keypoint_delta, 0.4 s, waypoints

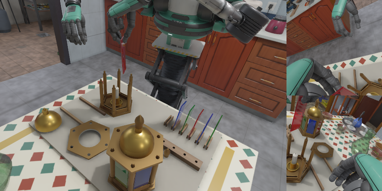R -226 270 721, 25 96 -9, 3 -10 -99, 30, tips 15 24 124, 21 69 126, 4 69 125, -12 70 122, -28 72 109. L -50 194 563, 3 100 1, 98 -3 -20, 0, tips 15 -40 124, 23 -54 125, 6 -53 125, -10 -43 56, -22 -42 51. Base. Camera 515, 6 60 80, 99 -10 0

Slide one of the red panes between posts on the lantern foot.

R500500500500500496500500505t500501500i500500500m500500500r500500500 L420518521500501505499501498t501485494i499507497m500508496r500501500l501500500 B500500500
